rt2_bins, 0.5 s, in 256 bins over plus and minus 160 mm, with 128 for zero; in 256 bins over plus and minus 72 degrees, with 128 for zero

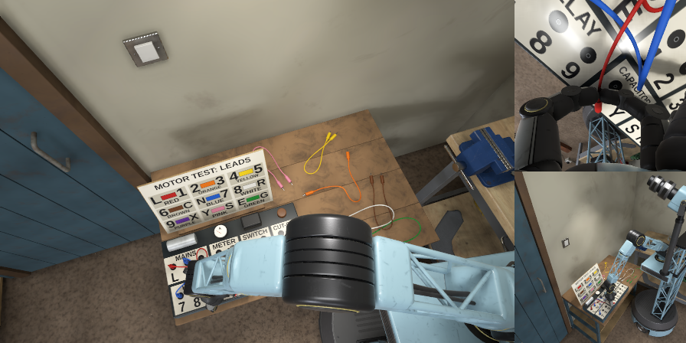R 223 648 72, 0 -4 -100, 83 -56 2, 0, tips 0 -14 158, 30 124 157, 0 8 160, -30 125 157. Camera 108 483 1172, 42 0 -91, -14 -99 -6

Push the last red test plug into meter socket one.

0 128 128 139 128 128 128 255 128 133 125 128 125 131 128 120 124 128 124 131
